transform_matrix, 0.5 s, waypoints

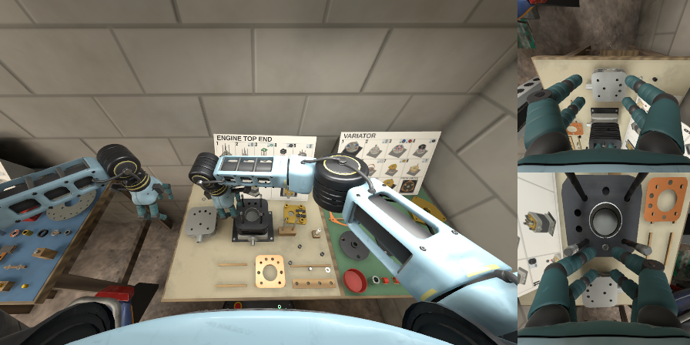R 403 88 973, 0 -21 -98, -100 -1 0, 19, tips 18 -18 131, 19 18 131, -19 17 131, -19 -18 131. L 397 326 1004, 0 0 -100, 100 1 0, 57, tips 18 36 131, 19 -37 131, -19 -36 131, -19 37 131. Base. Head 0 52. Camera 129 3 1526, 62 0 -79, 0 -100 0
right matrix: 0.012 -1.000 0.001 0.403 -0.978 -0.012 -0.209 0.088 0.209 0.002 -0.978 0.973; gripper: 0.019; thumb: 0.018 -0.018 0.131; index: 0.019 0.018 0.131; middle: -0.019 0.017 0.131; ring: -0.019 -0.018 0.131
left matrix: -0.007 1.000 -0.002 0.397 1.000 0.007 -0.002 0.326 -0.002 -0.002 -1.000 1.004; gripper: 0.057; thumb: 0.018 0.036 0.131; index: 0.019 -0.037 0.131; middle: -0.019 -0.036 0.131; ring: -0.019 0.037 0.131
base: 0.000 0.000 0.000
head: -0.001 0.901

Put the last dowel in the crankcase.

right matrix: 0.273 -0.962 0.015 0.376 -0.950 -0.272 -0.152 0.055 0.151 0.027 -0.988 1.058; gripper: 0.021; thumb: 0.018 -0.019 0.131; index: 0.019 0.019 0.131; middle: -0.019 0.018 0.131; ring: -0.019 -0.019 0.131
left thumb: 0.018 0.037 0.131; index: 0.019 -0.038 0.131
